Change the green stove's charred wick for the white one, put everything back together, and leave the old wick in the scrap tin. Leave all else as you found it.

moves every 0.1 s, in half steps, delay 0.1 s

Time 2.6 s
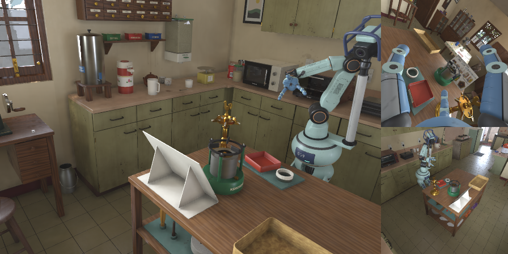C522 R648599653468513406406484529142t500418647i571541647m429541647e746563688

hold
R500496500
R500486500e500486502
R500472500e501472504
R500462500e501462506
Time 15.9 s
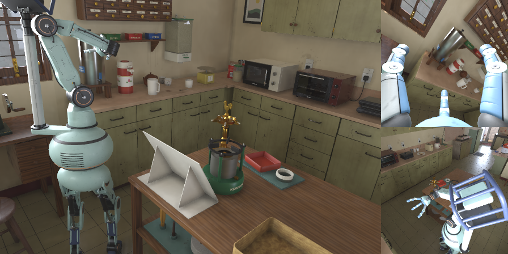C522 R353562706443513581579484559142t500418647i571541647m429541647e326526609

B432527572
B433526572
B434526570
B438525566
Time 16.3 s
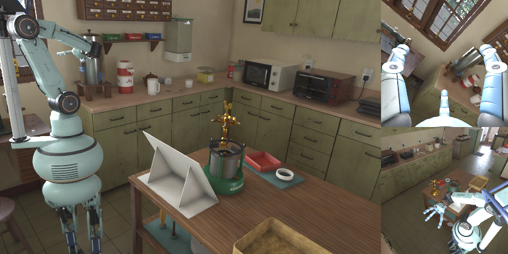C522 R326562673427513567565484575142t500418647i571541647m429541647e321526572

B439525564
B442524562
B444523560
B448521556
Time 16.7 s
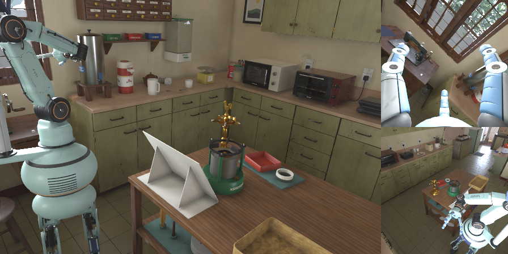C522 R309562640415513551549484586142t500418647i571541647m429541647e323526540

B452520551
B456519547
B461517542
B465515537
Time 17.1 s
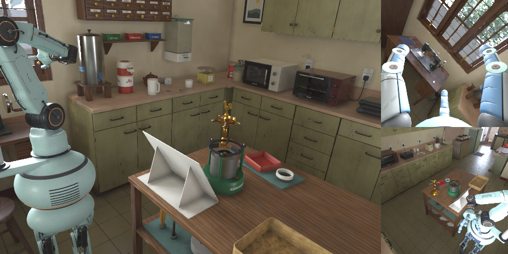C522 R301562612408513538536484592142t500418647i571541647m429541647e330526514

B469513533
B475511528
B480509522
B485507516
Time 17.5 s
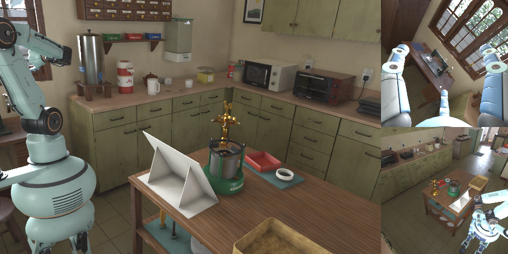C522 R298562594405513529527484595142t500418647i571541647m429541647e337526499

B491505510
B496502505
hold
hold
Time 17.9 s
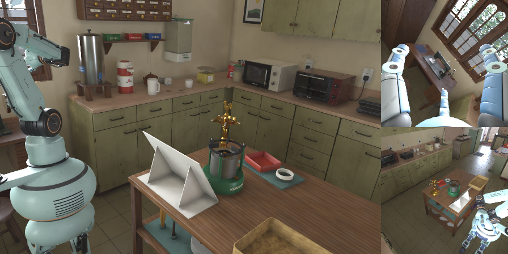C522 R297562589404513526524484596142t500418647i571541647m429541647e339526493

hold
hold
hold
B496498494
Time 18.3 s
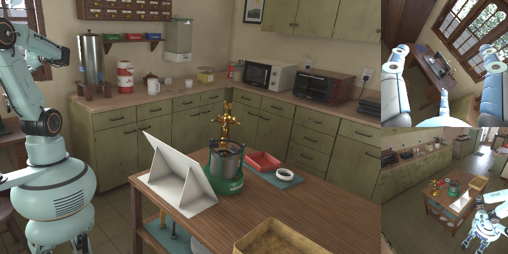C522 R297562590404513526524484596142t500418647i571541647m429541647e339526493

B488493483
B477488468
B467483455
B458479443
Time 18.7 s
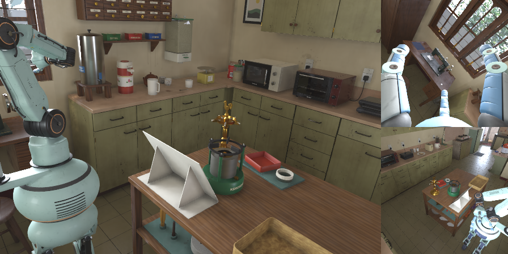C522 R308562591406513533530484594142t500418647i571541647m429541647e343526492

B452476434
B449475430
B446475426
B447475427
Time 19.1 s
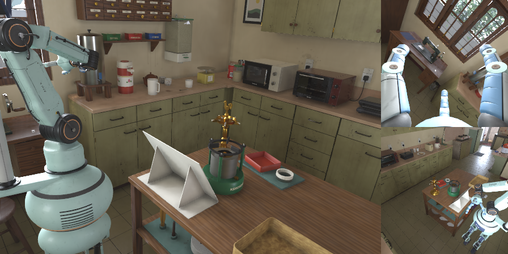C522 R344562589415513551548484586142t500418647i571541647m429541647e357526486

B450476430
B454478437
B461481446
B470485458
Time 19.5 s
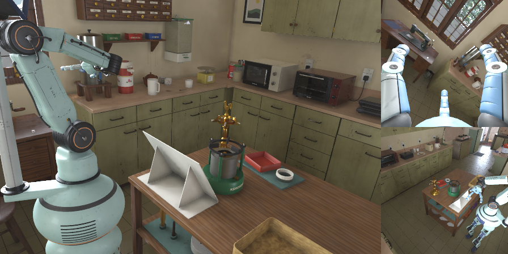C522 R379562579427513567565484575142t500418647i571541647m429541647e371526475

B480489471
B490495486
hold
hold
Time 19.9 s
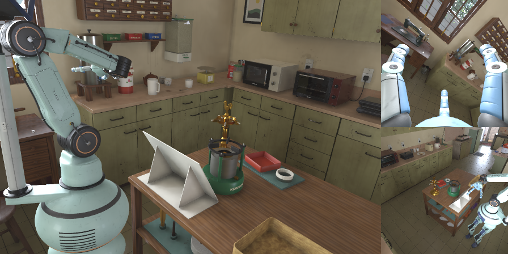C522 R391562573432513572570484569142t500418647i571541647m429541647e376526469

hold
hold
hold
hold
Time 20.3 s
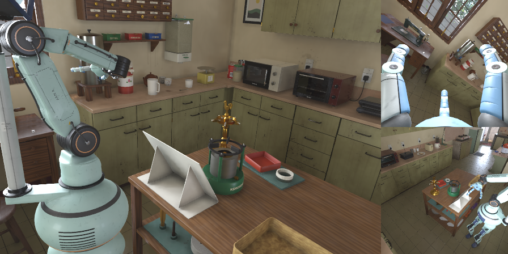C522 R390562574432513572570484570142t500418647i571541647m429541647e376526470

hold
hold
hold
R498496500499498496500
R495488503500496492500
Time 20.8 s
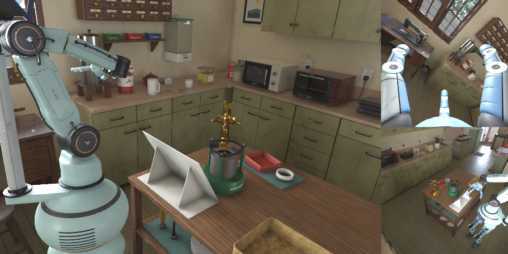C522 R390562574432513572570484570142t500418647i571541647m429541647e376526469

R490480509501494487500
R488474509500494484500
R486466511501494479500
R487460513500492475500
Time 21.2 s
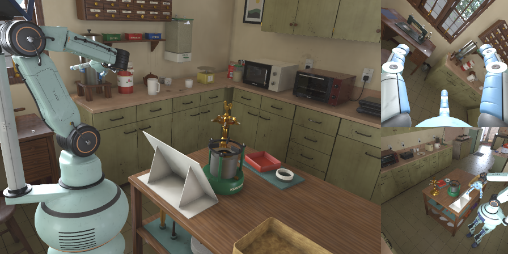C522 R388558575430520569566478572142t500418647i571541647m429541647e377526468

R489454517500492473500
R499452523498496472500
R512454532492500473500
R528460543484506475500
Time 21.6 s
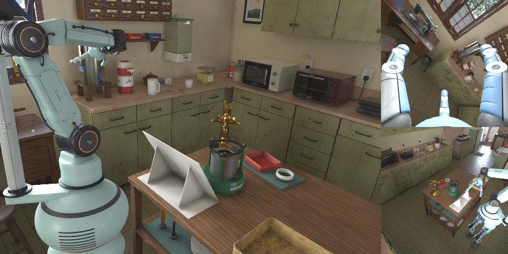C522 R386549579433534566556466575142t500418647i571541647m429541647e380526466

R552474558476514475500
R580492572468522479500
R605510581461530484500
R624524582458536489500
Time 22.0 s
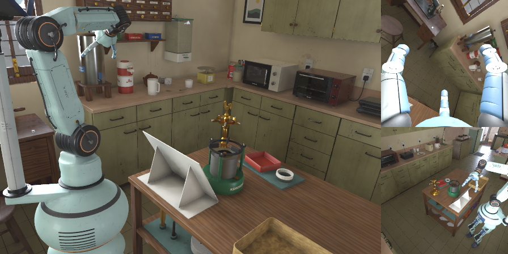C522 R397544590446556563557470576142t500418647i571541647m429541647e389522477

R637534577459540493500
R647544569460544497500
R653550557463548498500
R658558546463550500500
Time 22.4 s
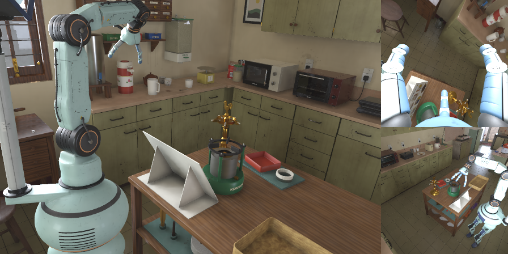C522 R427551606467577554576489563142t500418647i571541647m429541647e403521501

R661564533463552500500
R663570520465554500500
R664576510467556499500
R661578496469556499500
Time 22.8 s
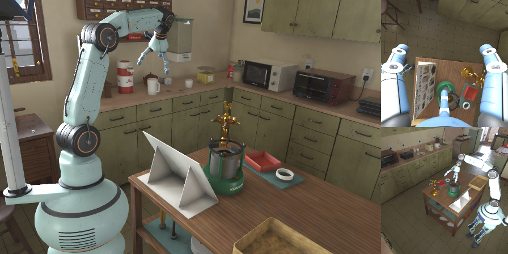C522 R463565613484590540595503531142t500418647i571541647m429541647e421529522

R657580485471556498500
R648582474472554496500
R638582464474554496500
R626578459476552495500
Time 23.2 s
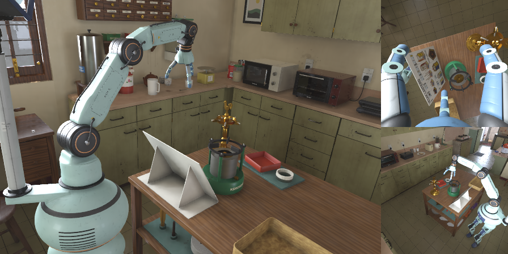C522 R497582610497597523599505489142t500418647i571541647m429541647e441543535

R618576452476550495500
R605574449478546495500
R591566448482542494500
R577558450484538493500
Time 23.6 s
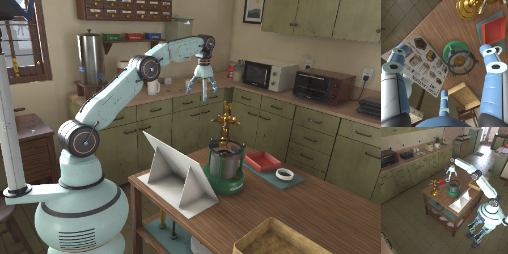C522 R523598600505600505588498453142t500418647i571541647m429541647e457559541

R565550454486534493500
R553544461488528492500
R541536466490522494500
R531526472493516495500
